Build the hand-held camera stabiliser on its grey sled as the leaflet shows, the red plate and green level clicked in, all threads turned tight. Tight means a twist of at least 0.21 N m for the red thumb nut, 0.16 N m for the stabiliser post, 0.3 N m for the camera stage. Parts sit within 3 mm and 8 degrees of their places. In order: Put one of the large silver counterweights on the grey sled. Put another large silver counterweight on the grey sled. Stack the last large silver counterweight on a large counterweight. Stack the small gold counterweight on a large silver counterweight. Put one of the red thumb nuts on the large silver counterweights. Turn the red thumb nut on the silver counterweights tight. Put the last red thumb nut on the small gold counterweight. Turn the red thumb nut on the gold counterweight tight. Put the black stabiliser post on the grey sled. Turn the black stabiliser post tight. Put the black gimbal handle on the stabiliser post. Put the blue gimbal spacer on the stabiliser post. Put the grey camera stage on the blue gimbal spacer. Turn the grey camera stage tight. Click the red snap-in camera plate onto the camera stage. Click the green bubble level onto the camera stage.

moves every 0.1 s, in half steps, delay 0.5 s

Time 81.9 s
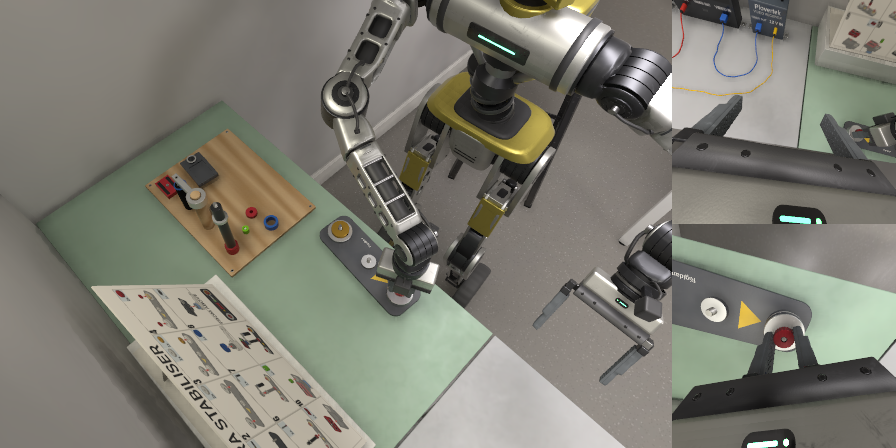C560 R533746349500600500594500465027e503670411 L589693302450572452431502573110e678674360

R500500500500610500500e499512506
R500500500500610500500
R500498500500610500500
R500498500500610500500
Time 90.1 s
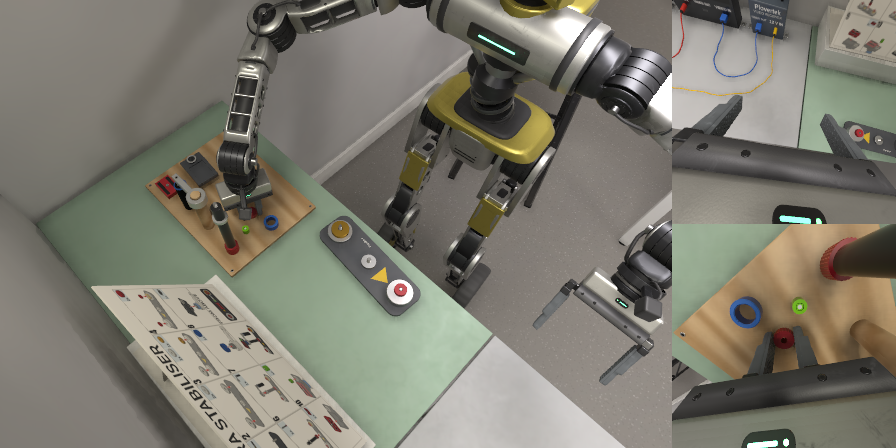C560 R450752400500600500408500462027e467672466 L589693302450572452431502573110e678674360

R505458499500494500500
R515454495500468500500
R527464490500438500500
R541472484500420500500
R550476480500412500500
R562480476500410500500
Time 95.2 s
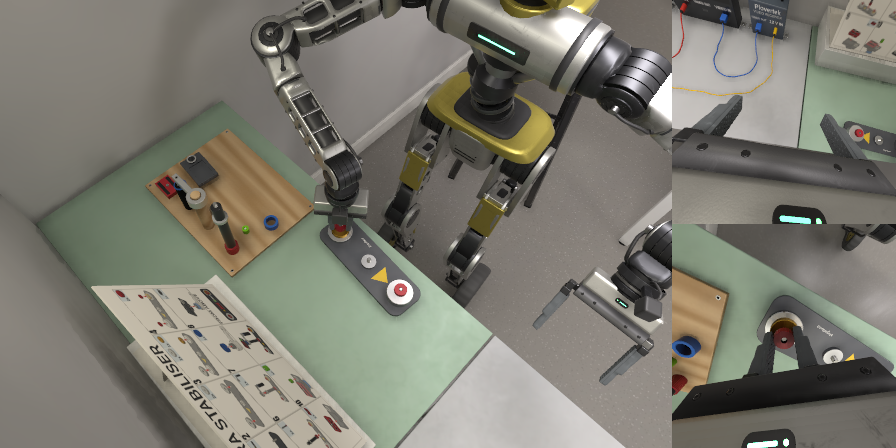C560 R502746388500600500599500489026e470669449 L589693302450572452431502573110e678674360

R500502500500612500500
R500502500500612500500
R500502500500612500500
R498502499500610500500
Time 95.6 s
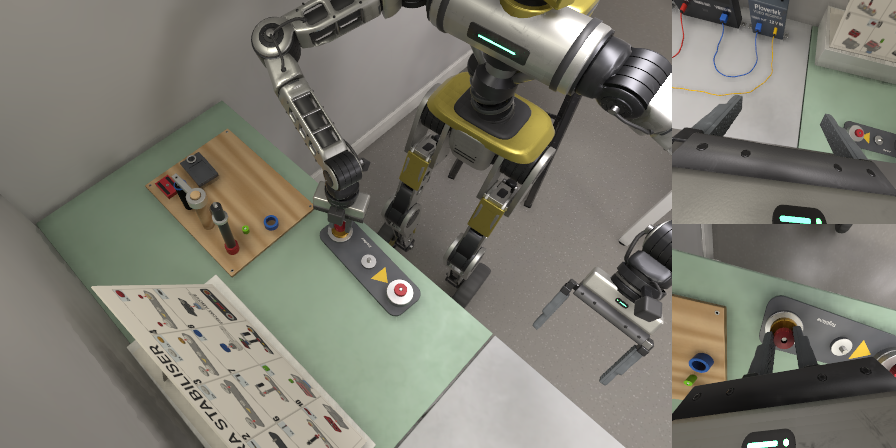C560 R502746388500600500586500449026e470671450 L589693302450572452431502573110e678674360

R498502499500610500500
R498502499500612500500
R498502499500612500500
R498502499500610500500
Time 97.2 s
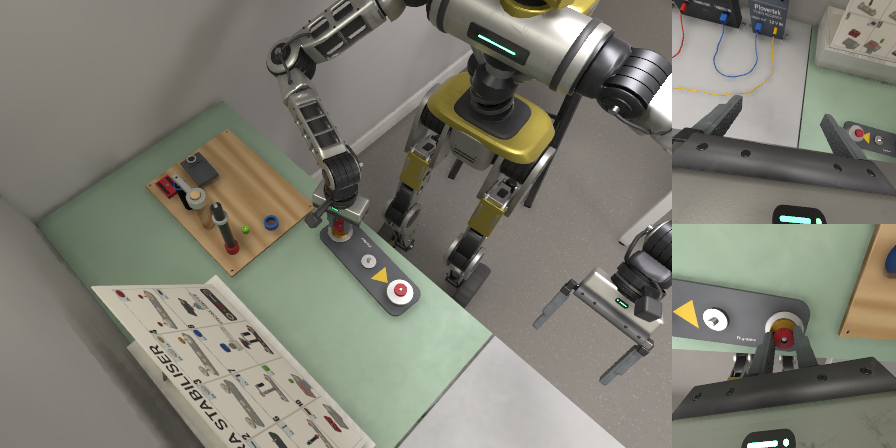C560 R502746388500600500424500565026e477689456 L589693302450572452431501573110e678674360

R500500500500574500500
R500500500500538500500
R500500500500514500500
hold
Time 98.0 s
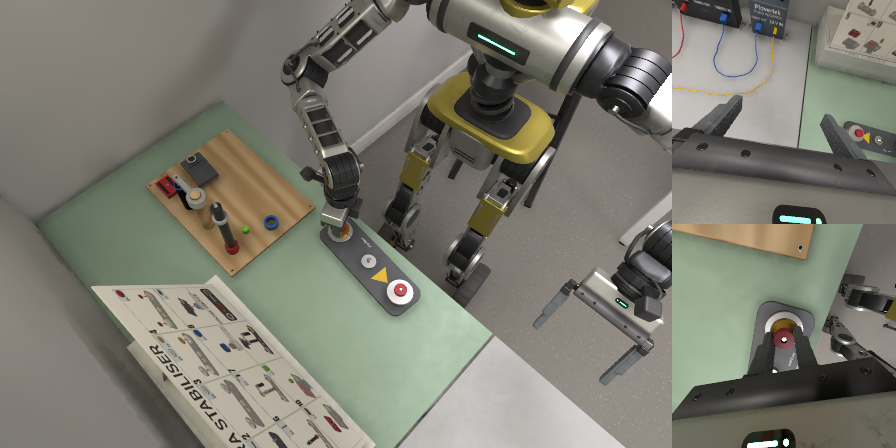C560 R502746388500600500541500591026e483697458 L589693302450572452431502573110e678674360

hold
R500500500500474500500
R500500500500430500500
R500500500500400500500
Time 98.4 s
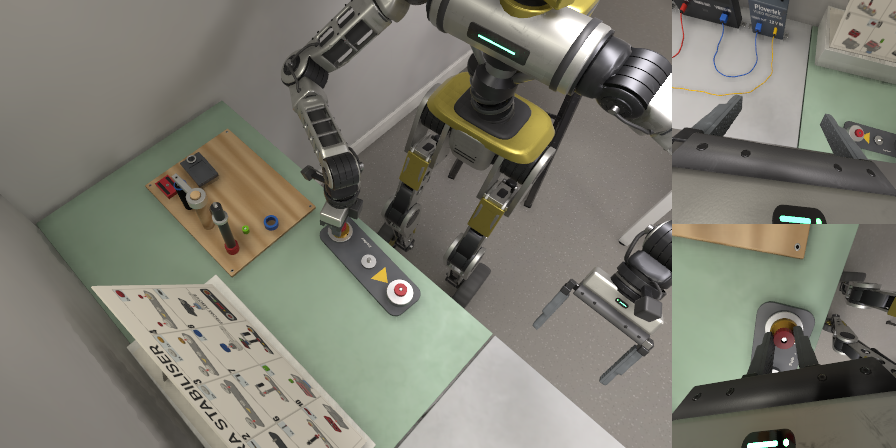C560 R502746388500600500541500591039e483697458 L589693302450572452431502573110e678674360

R500500500500390500500
R500500500500390500500
R500500500500390500500
R500500500500388500500
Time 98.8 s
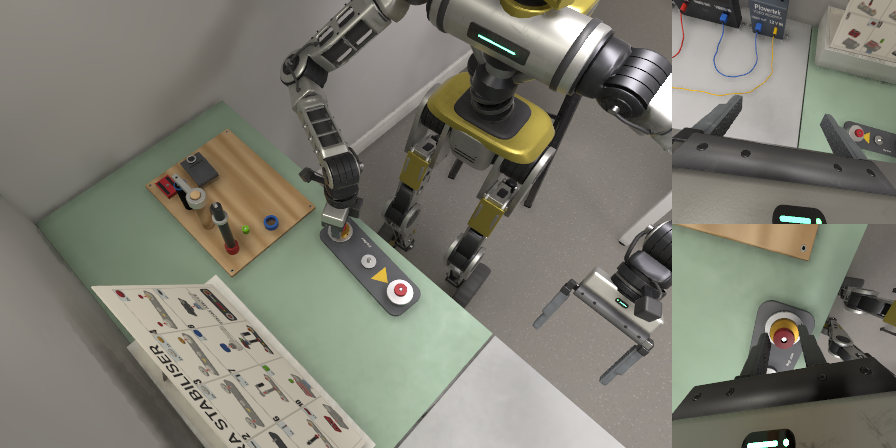C560 R502746388500600500518500598039e481695457 L589693302450572452431502573110e678674360

R500500500500388500500
R500500500500390500500
R500500500500390500500
R500500500500390500500
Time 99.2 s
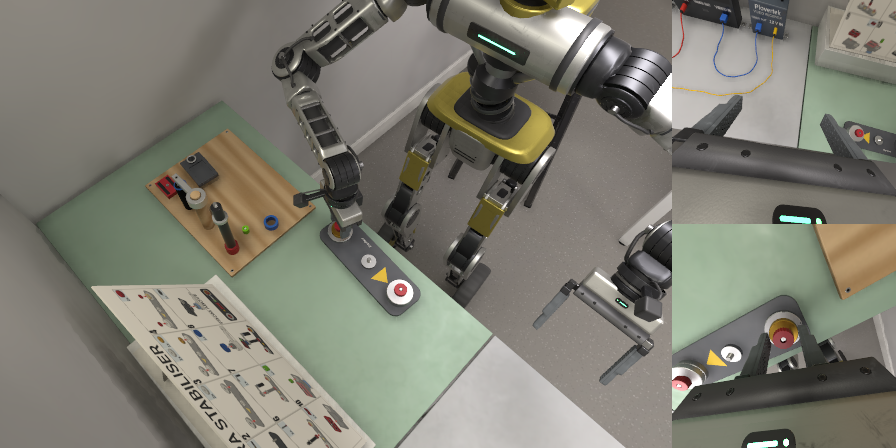C560 R502746388500600500441500580039e478690456 L589693302450572452431502573110e678674360

R500500500500388500500
R500500500500388500500
R500500500500390500500
R500500500501390498500
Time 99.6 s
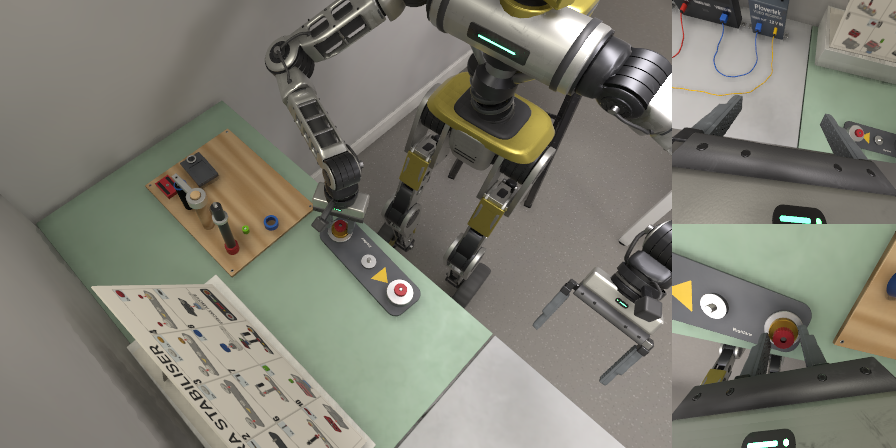C560 R502746388500600500401500510039e475685455 L589693302450572452431502573110e678674360

R500500500500388500500
R500500500500388500500
R500500500500390500500
R500498500500390500500
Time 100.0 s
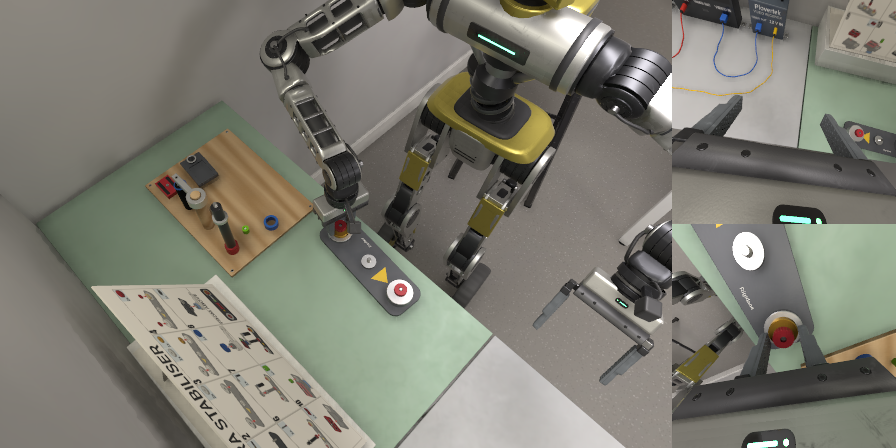C560 R502746388500600500425500433039e473680453 L589693302450572452431502573110e678674360

R500500500500390500500
R500500500500388500500
R500500500500388500500
R500500500500410500500
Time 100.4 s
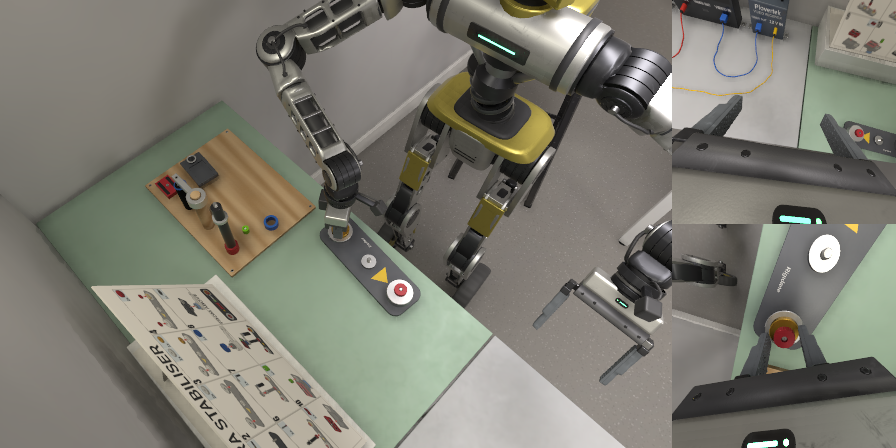C560 R502746388500600500499500400039e472676452 L589693302450572452431502573110e678674360

R501498498500446500500
R503500499502476501491
hold
R500500500500500500500
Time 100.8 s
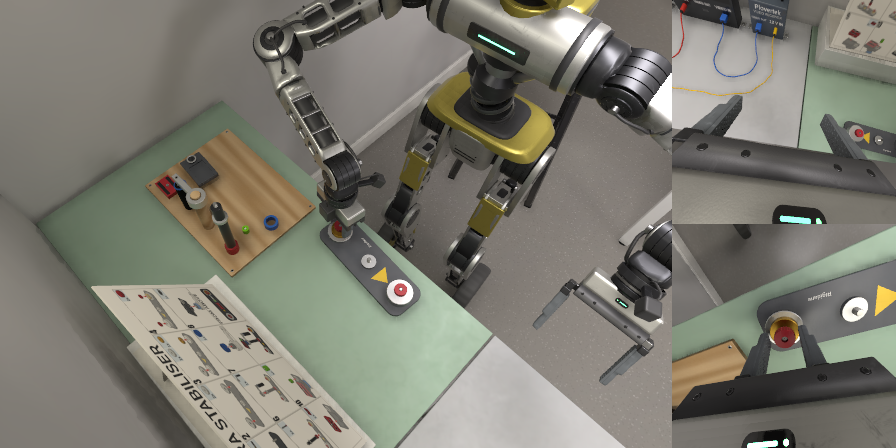C560 R502746388500600500573500432039e471672451 L589693302450572452431502573110e678674360

R497500501500502500491
hold
R500500500500500500500
R500500500500524500500
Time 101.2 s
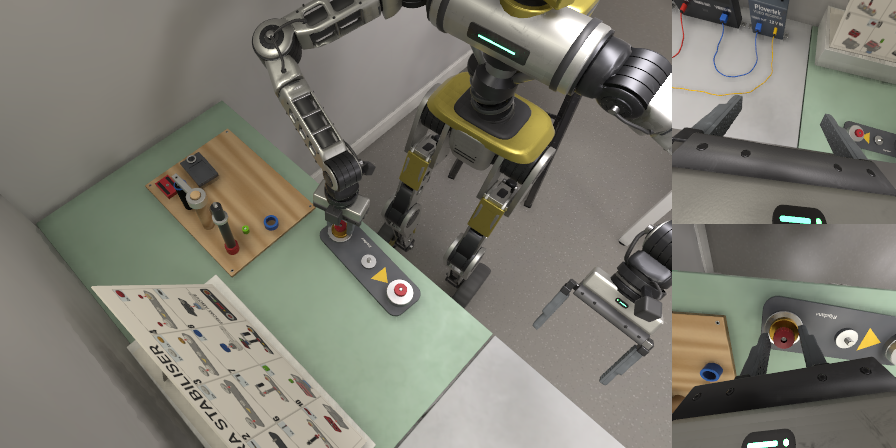C560 R502746388500600500588500453030e471671450 L589693302450572452431502573110e678674360

R500500500500566500491
R500500500500596500500
R500500500500606500500
R500500500500608500500
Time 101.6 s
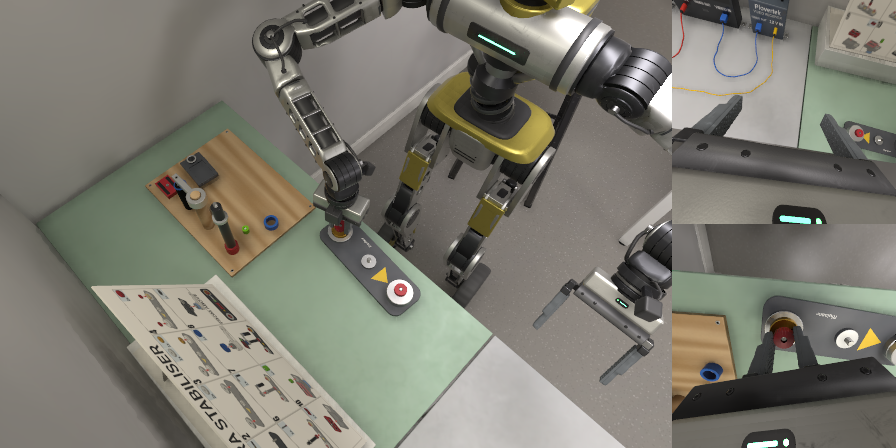C560 R502746388500600500588500453027e471671450 L589693302450572452431502573110e678674360

R500500500500608500500
R500500500500606500500e501510505
R500498500500606500500
R500498500500606500500
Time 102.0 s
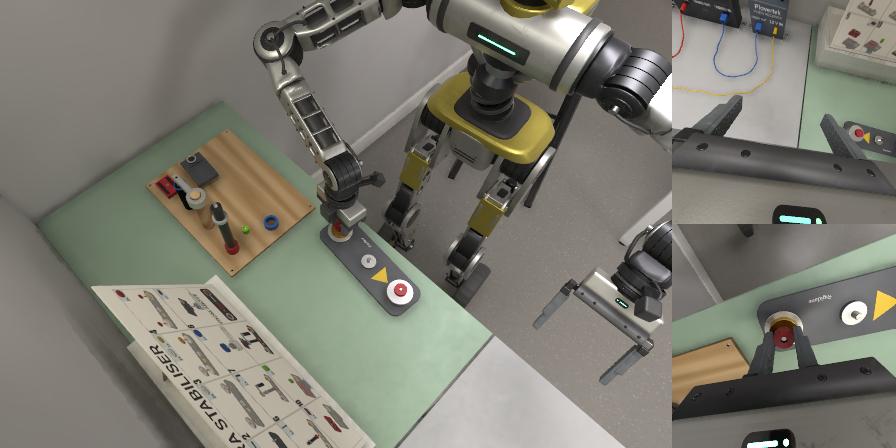C560 R502746388500600500544500410027e471674451 L589693302450572452431502573110e678674360

R500498500500608500500
R500498500500608500500
R500498500500606500500
R500498500500606500500
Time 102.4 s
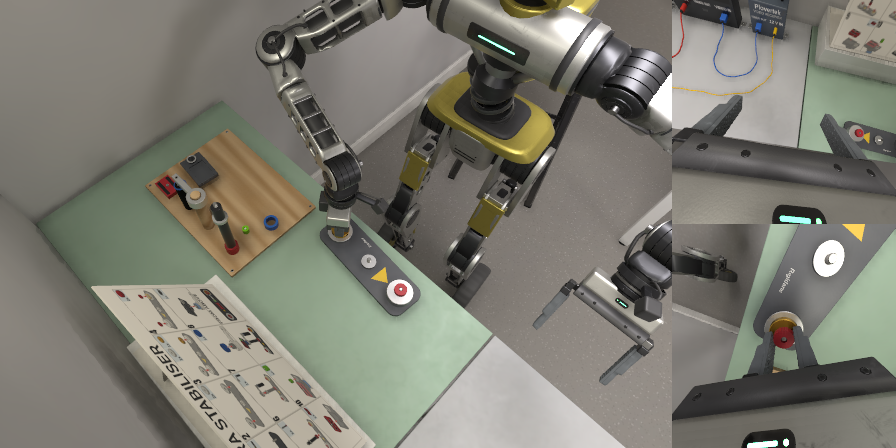C560 R502746388500600500466500406027e472677452 L589693302450572452431501573110e678674360

R500498500500608500500
R500498500500608500500
R500498500500606500500
R500498500500606500500
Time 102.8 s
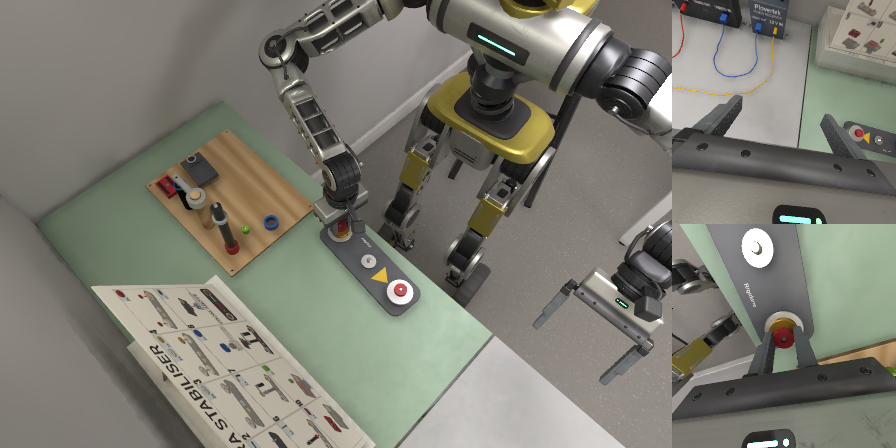C560 R502746388500600500409500459027e473681453 L589693302450572452431501573110e678674360

R500498500500608500500
R500498500500608500500
R500498500500606500500
R500498500500606500500
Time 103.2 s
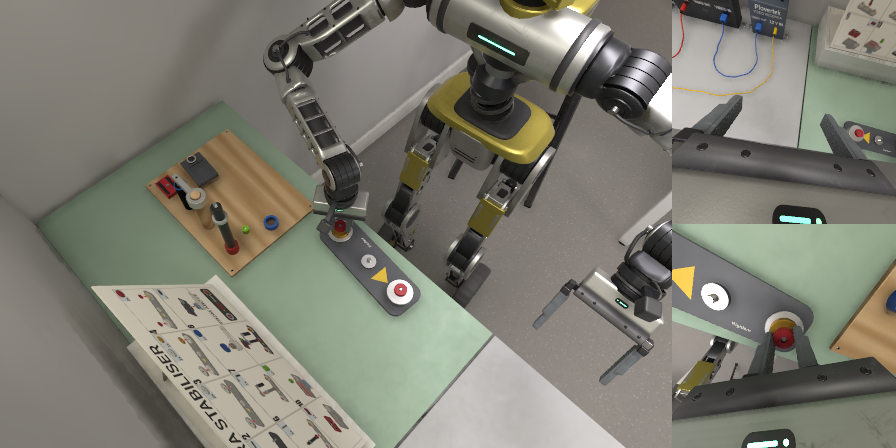C560 R502746388500600500407500536027e475686455 L589693302450572452431502573110e678674360

R500498500500608500500
R500498500500608500500
R500498500500606500500
R500498500500586500500
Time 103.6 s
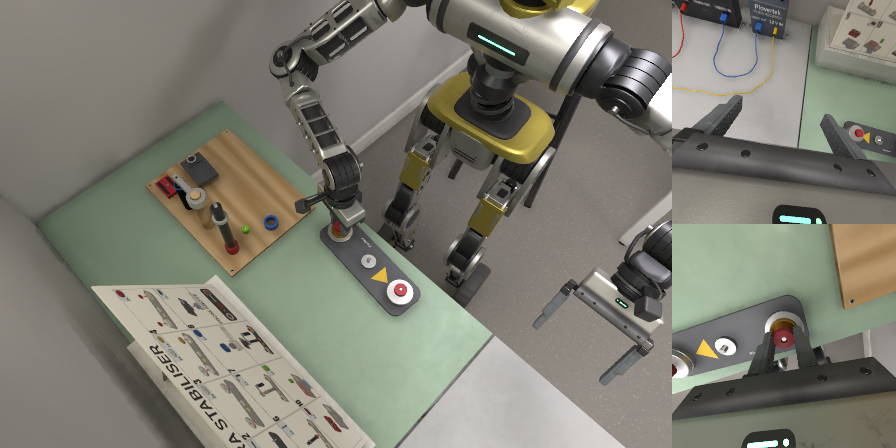C560 R502747388500600500461500592027e478691456 L589693302450572452431502573110e678674360

R500498500500552500500
R500498500500524500500
hold
hold
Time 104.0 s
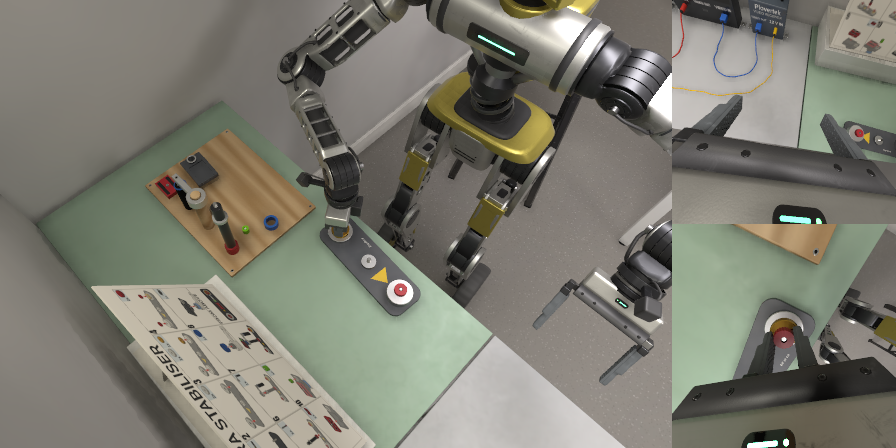C560 R502747388500600500539500592027e482696457 L589693302450572452431502573110e678674360

hold
hold
R500496500
hold
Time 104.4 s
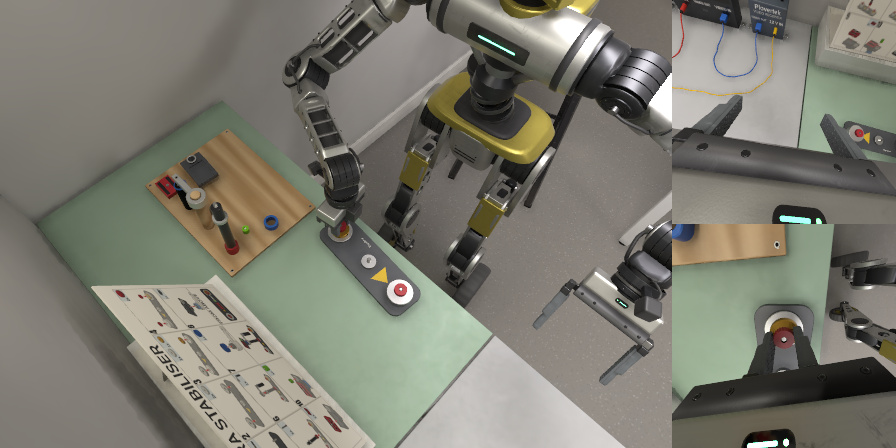C560 R502747388500600500561500579027e483698458 L589693302450572452431502573110e678674360

hold
R500494500500500500512
hold
hold
R500496500
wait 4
R502502501500476500500
R502500501500434500500
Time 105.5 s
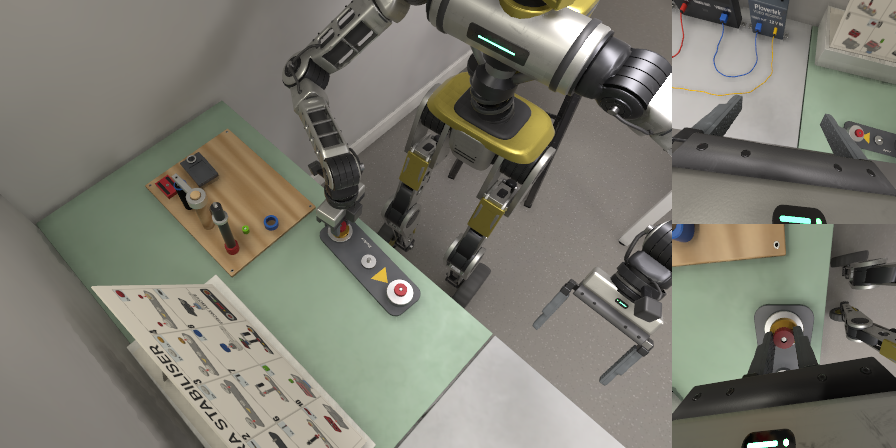C560 R502746388500600499561501579039e483698458 L589693302450572452431502573110e678674360

R500500500500404500500
R500500500500394500500
R500500500502394501500
R500500500500394500500
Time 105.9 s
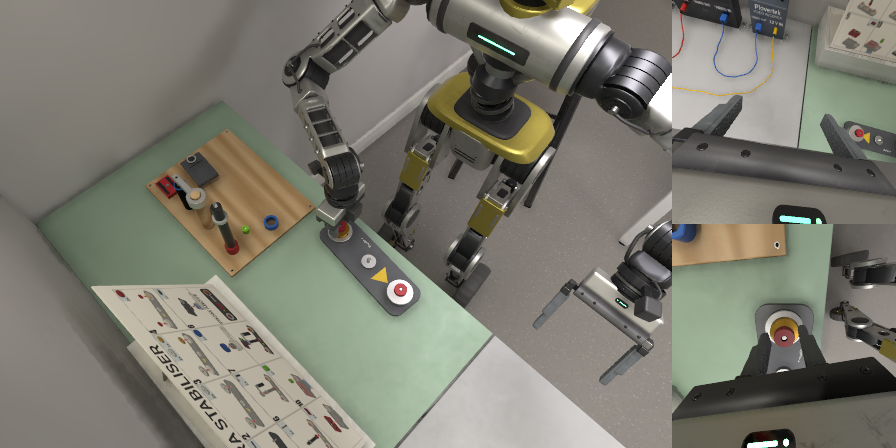C560 R502746388500600500555500583039e483697458 L589693302450572452431502573110e678674360

R499500502500394500500
R500500500500392500500
R500500500500392500500
R500500500500394500500
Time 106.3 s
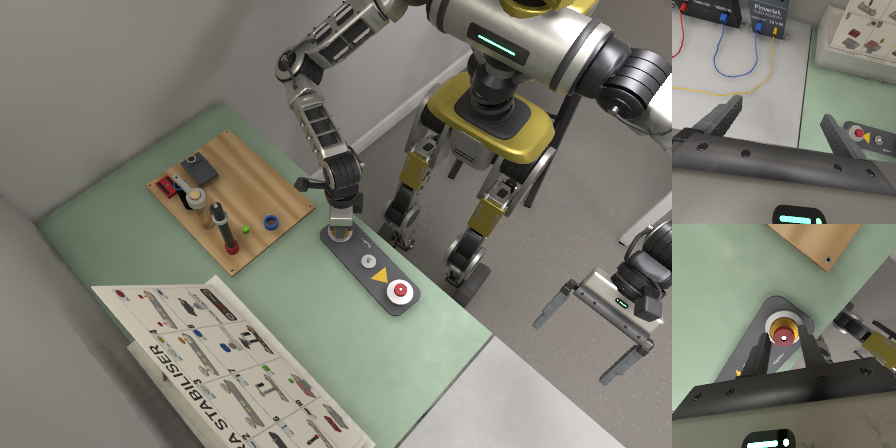C560 R502746388500600500484500599039e479692456 L589693302450572452431502573110e678674360

R500500500500394500500
R500500500500394500500
R500500500500394500500
R500498500500394500500
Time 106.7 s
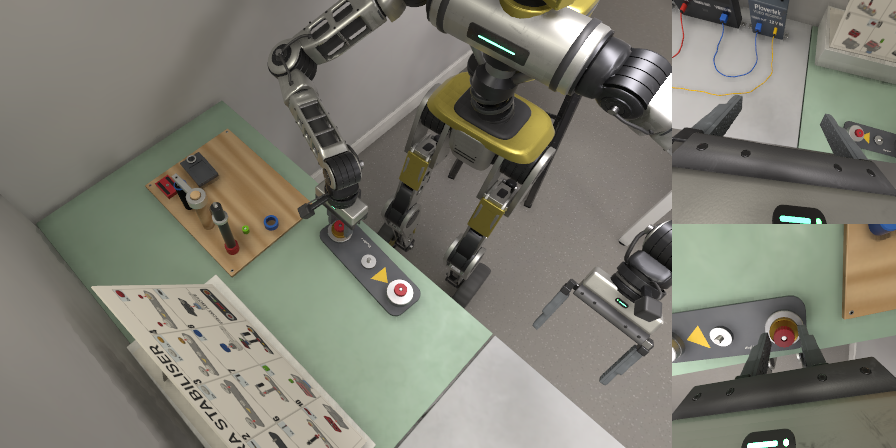C560 R502746388500600500418500557039e476687455 L589693302450572452431501573110e678674360

R500498500500392500500
R500500500500392500500
R500500500500394500500
R500500500500394500500
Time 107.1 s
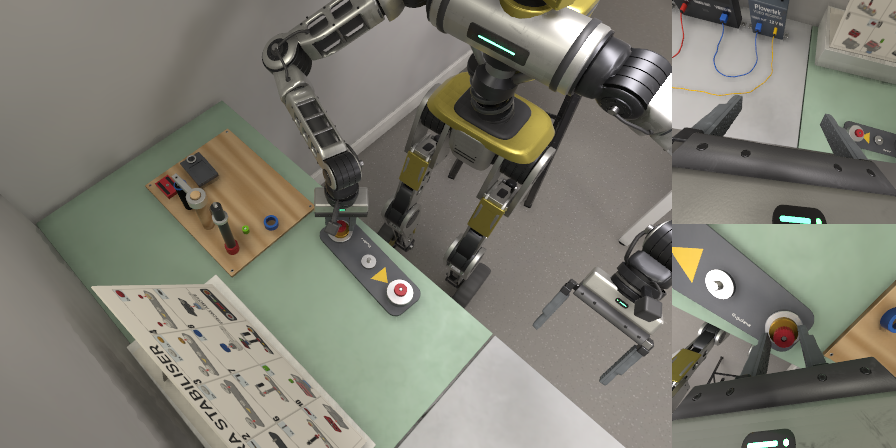C560 R502746388500600500402500481039e474682454 L589693302450572452431502573110e678674360

R500500500500394500500
R500500500502394501500
R500500500502394501500
R500500500500392500500
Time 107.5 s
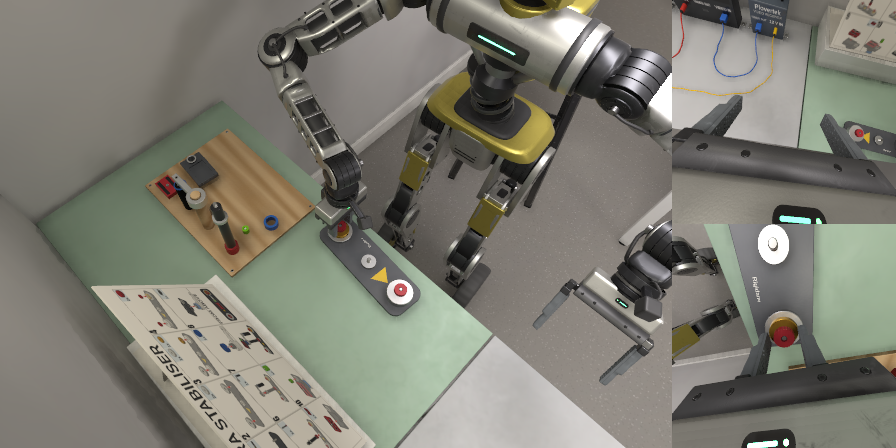C560 R502746388500600500445500416039e472678453 L589693302450572452431502573110e678674360

R500500500501392498500
R500500500501394498500
R501500498500414500500
R500500500500448500500
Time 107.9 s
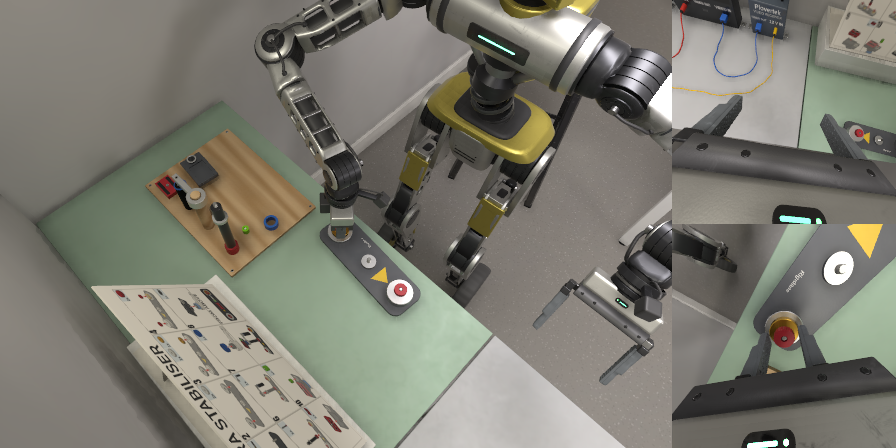C560 R502746388499600500522500402039e471674451 L589693302450572452431502573110e678674360

R500500500500476500491
hold
R500502500500500500491
hold
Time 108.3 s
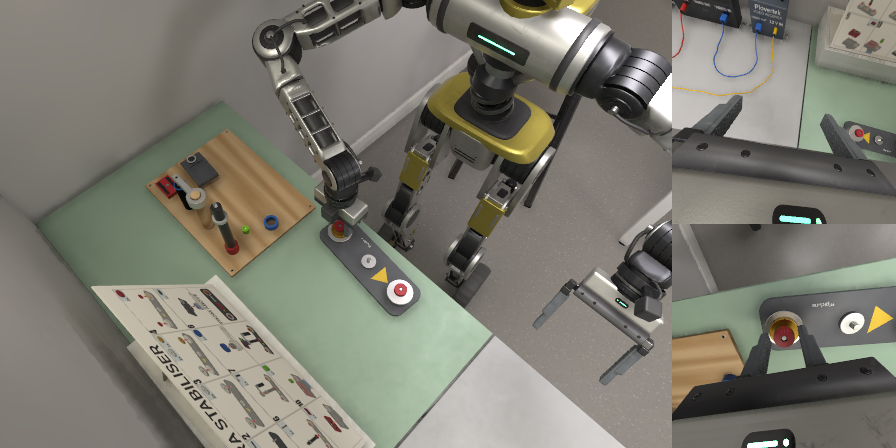C560 R502746388500600500582500443039e470671450 L589693302450572452431502573110e678674360

hold
hold
R500500500500524500491
R500500500500566500500
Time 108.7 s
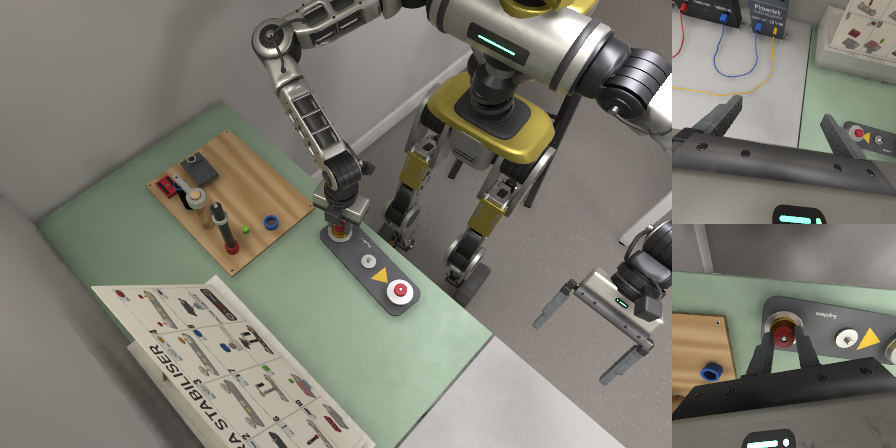C560 R502746388500600500588500452026e470671450 L589693302450572452431502573110e678674360

R500500500500596500500
R500500500500606500500
R500500500500606500500
R500500500500606500500
R500500500500608500500
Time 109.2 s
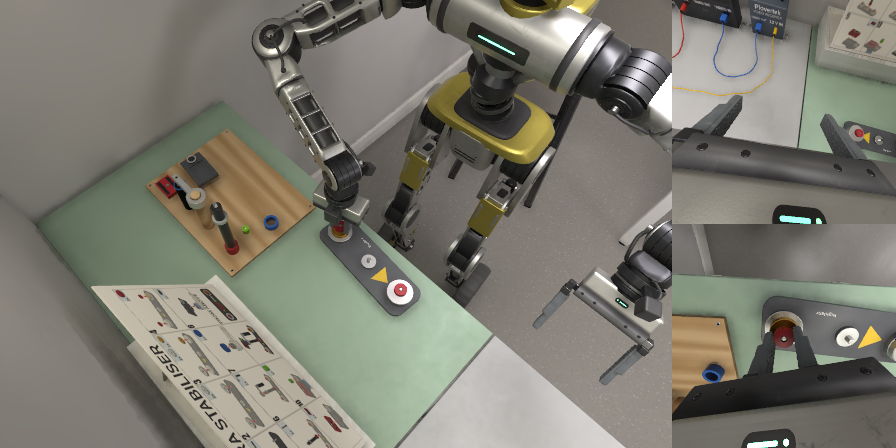C560 R502746388500600500580500441026e471672450 L589693302450572452431502573110e678674360

R500500500500608500500
R500500500500608500500
R500500500500606500500
R500500500500606500500
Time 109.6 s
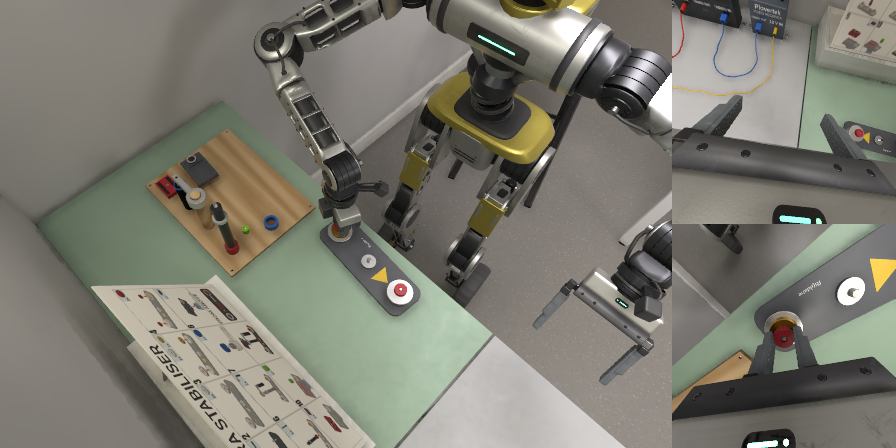C560 R502746388500600500515500401026e471675452 L589693302450572452431501573110e678674360

R500500500500608500500
R500500500500608500500e506514506
R500500500500606500500
R500500500500606500500
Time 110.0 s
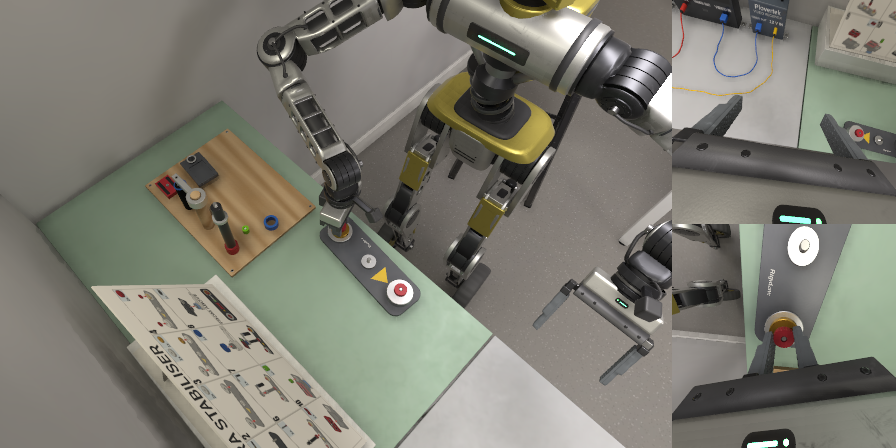C560 R502746388500600500439500421026e473680453 L589693302450572452431501573110e678674360

R500500500500608500500
R500500500500608500500
R500500500500606500500
R500500500500606500500
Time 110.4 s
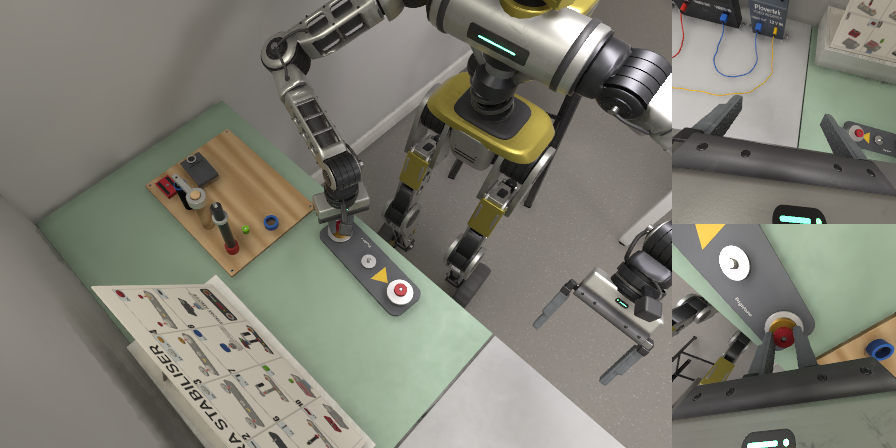C560 R502746388500600500401500488026e474683454 L589693302450572452431502573110e678674360

R500500500500608500500
R500500500500608500500
R500498500500606500500
R500498500500606500500
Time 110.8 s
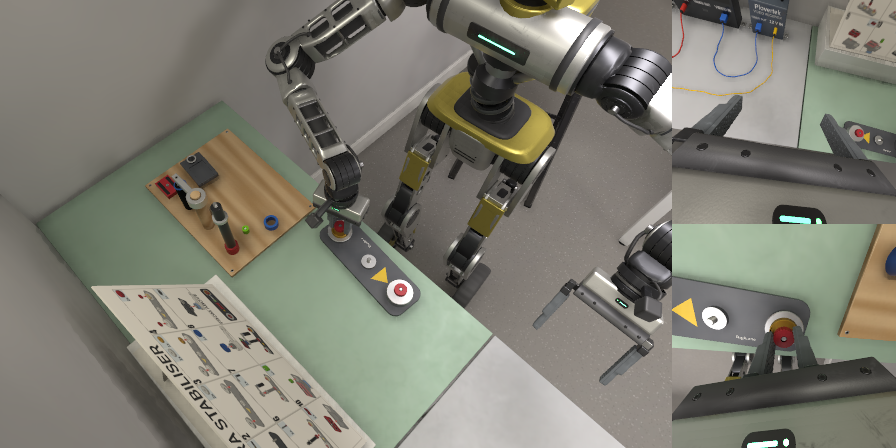C560 R502746388500600500422500563026e477688456 L589693302450572452431502573110e678674360

R500498500500606500500
R500498500500588500500
R500498500500552500500
R500498500500524500500
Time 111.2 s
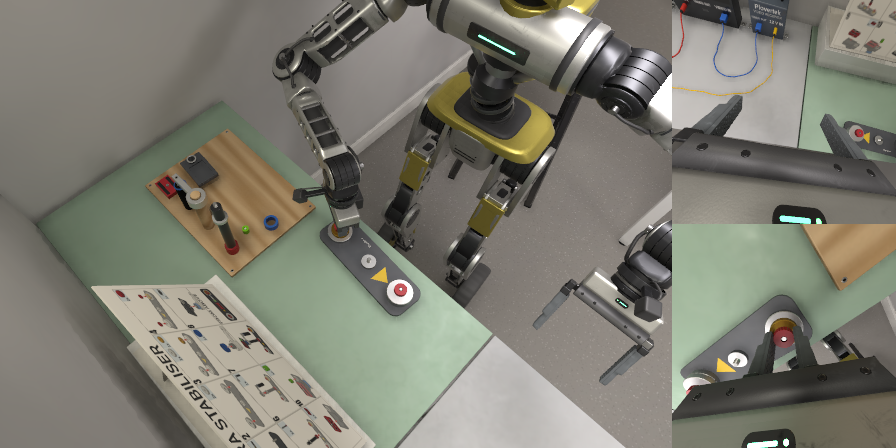C560 R502746388500600500491500600026e480693457 L589693302450572452431501573110e678674360

hold
hold
R500498500500500500513
hold
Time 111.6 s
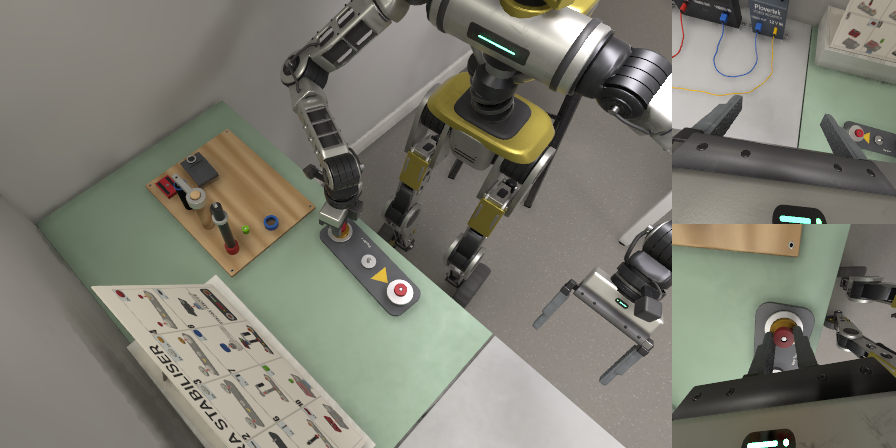C560 R502746388500600500557500582026e483697457 L589693302450572452431501573110e678674360

hold
hold
R500502500500492500500
R500502500500454500500
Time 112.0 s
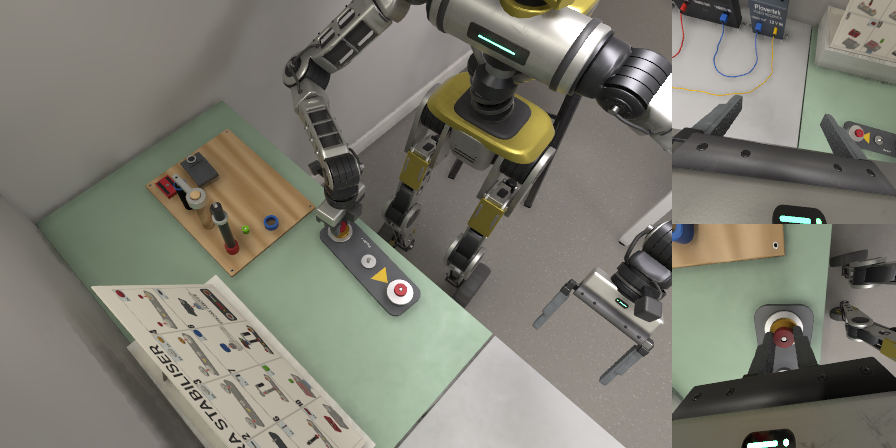C560 R502746388500600500562500579026e483698457 L589693302450572452431502573110e678674360

R500500500500416500500
R500500500500398500500
R502500501500394500500
R502500501500392500500
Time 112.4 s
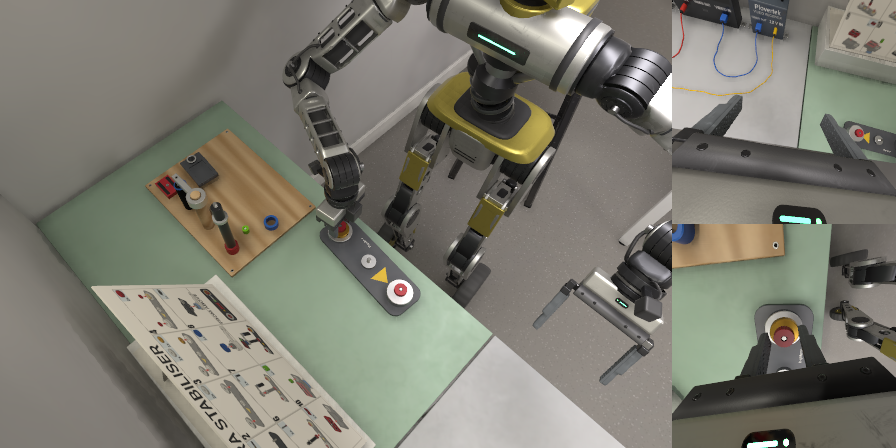C560 R502746388500600500561500579039e483698457 L589693302450572452431502573110e678674360

R500500500500392500500
R498500499500394500500
R500500500501394498500
R500498500501394498500
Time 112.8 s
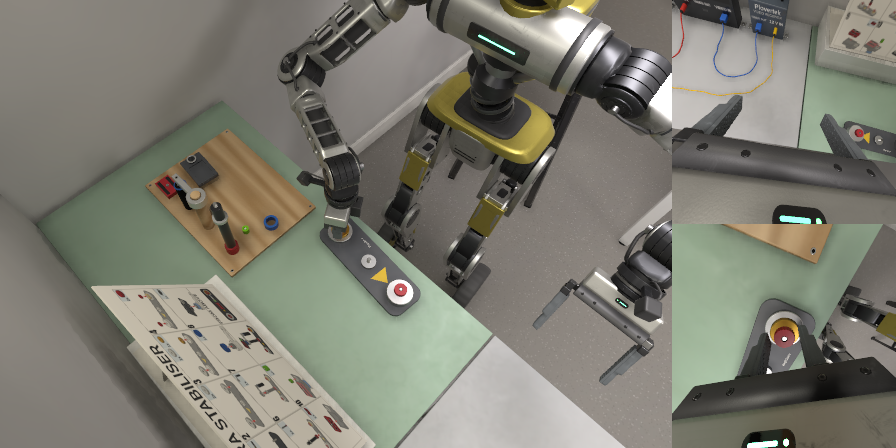C560 R502746388500600500504500600039e480693457 L589693302450572452431502573110e678674360

R500498500500394500500
R500500500500392500500
R500500500500392500500
R500500500500394500500
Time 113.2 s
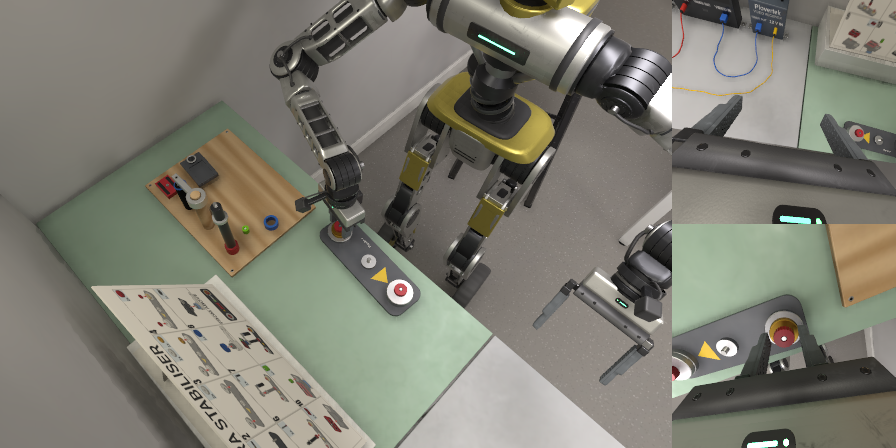C560 R502746388500600500431500573039e476687455 L589693302450572452431502573110e678674360

R500500500498394499500
R500500500500394500500
R500500500500392500500
R500500500500392500500
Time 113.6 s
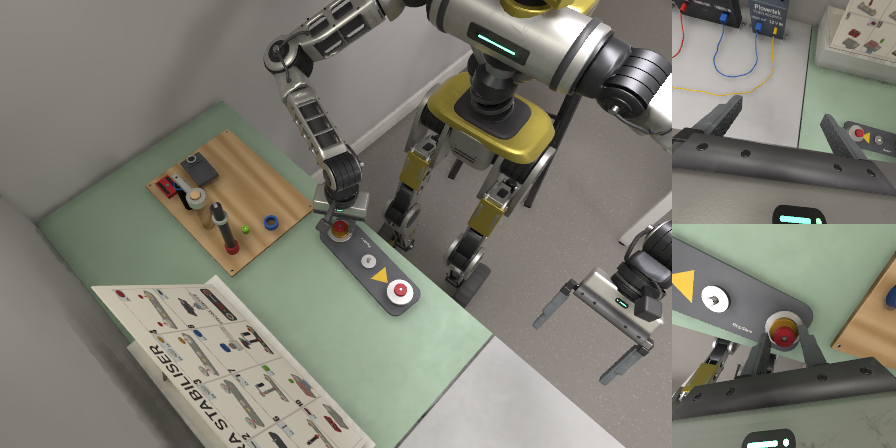C560 R502746388500600500400500501039e474683454 L589693302450572452431502573110e678674360

R500500500500394500500
R500500500500394500500
R500500500501394498500
R500498500500394500500
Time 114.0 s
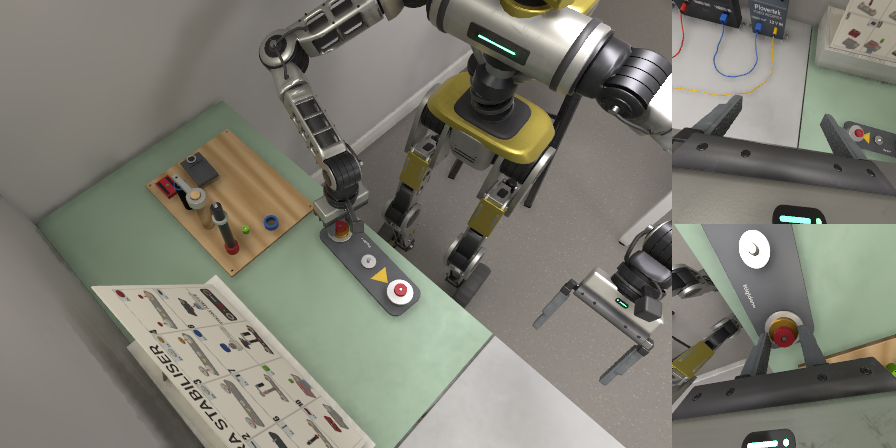C560 R502746388499600500430500429039e472679453 L589693302450572452431502573110e678674360

R500500500500392500500
R500500500500392500500
R500500500500400500500
R500500500500430500500
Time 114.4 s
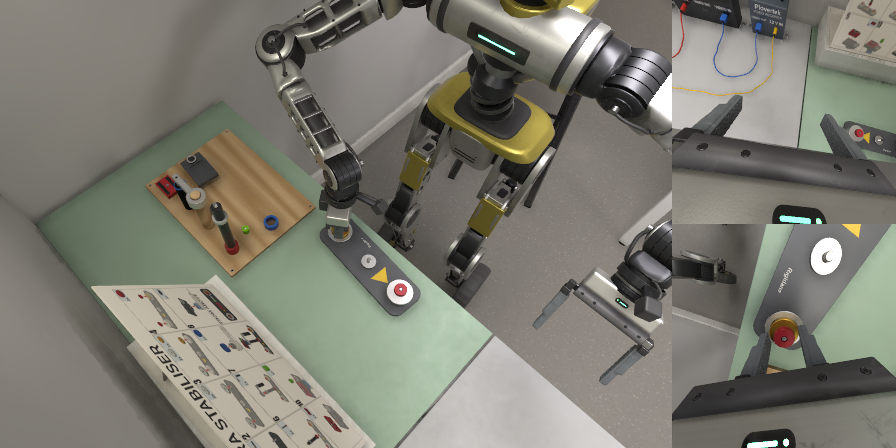C560 R502746388500600500502500400039e471675451 L589693302450572452431502573110e678674360

R500502500502464501491
R500500500500486500500
R500500500500496500491
hold
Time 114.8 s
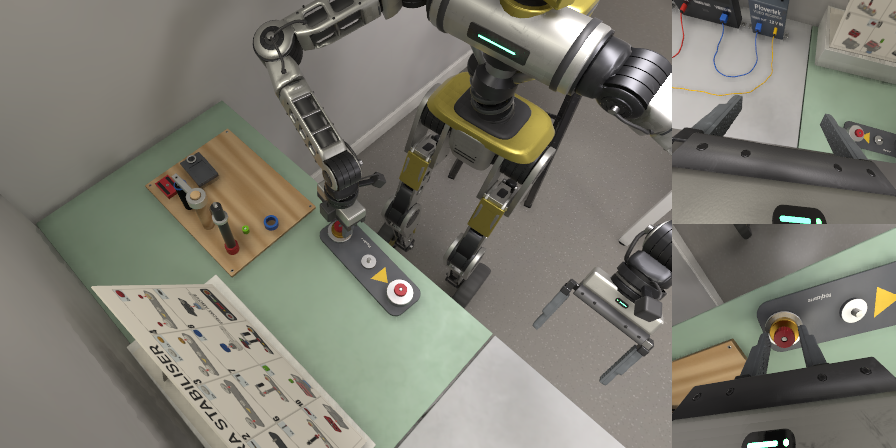C560 R502746388500600499573500431039e470671450 L589693302450572452431502573110e678674360

R500500500500502500491
hold
R500500500500508500500
R500500500500546500500
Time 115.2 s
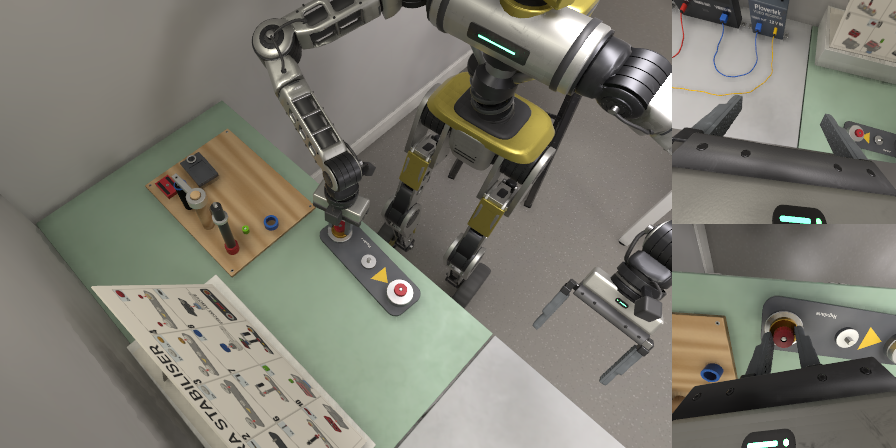C560 R502746388500600500588500452027e470671450 L589693302450572452431502573110e678674360

R500500500500586500500
R500500500500606500500
R500500500500610500500
R500500500500610500500
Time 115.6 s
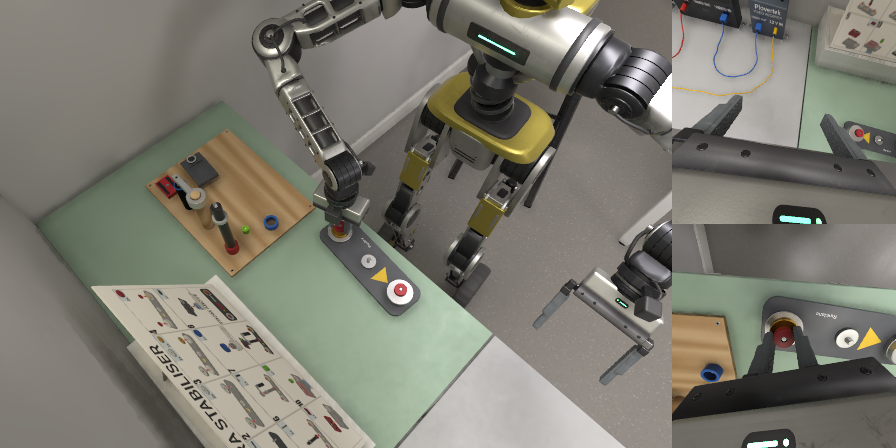C560 R502746388500600500587500451027e470671450 L589693302450572452431502573110e678674360

R500500500500610500500
R500500500500610500500
R500500500500610500500e504512505
R500500500500610500500
